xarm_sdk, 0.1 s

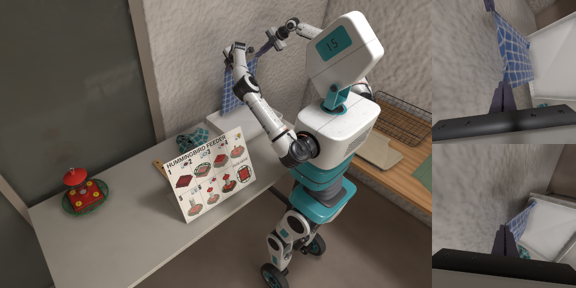R 711 -261 372, 57 28 -77, -81 2 -59, 2. L 715 -25 359, 59 -30 -75, -78 1 -63, 2. Base. Camera -314 923 1120, 56 -46 -69, -64 -77 0
right.set_servo_cartesian([711.0, -261.4, 372.4, -142.5, 13.9, -80.8])
right.set_gripper_position(13)
left.set_servo_cartesian([714.8, -24.7, 359.2, -140.0, -13.2, -101.6])
left.set_gripper_position(13)
base.move(0.0, 0.0, 0.0)

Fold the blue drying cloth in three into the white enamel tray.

right.set_servo_cartesian([700.5, -260.4, 372.7, -145.0, 14.2, -81.5])
right.set_gripper_position(0)
left.set_servo_cartesian([704.1, -23.7, 358.4, -141.5, -13.5, -101.2])
left.set_gripper_position(3)
